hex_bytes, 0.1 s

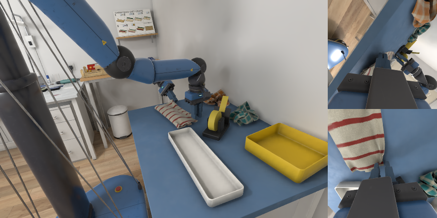R 116 366 686, -2 100 3, 89 0 45, 18. L 27 371 905, 43 57 -69, 58 -77 -27, 2. Base. Camera 397, -4 42 91, 100 10 0

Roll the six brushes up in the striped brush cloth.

7FF8027F4804827803CE08058048007F383E7E2FF2800800800
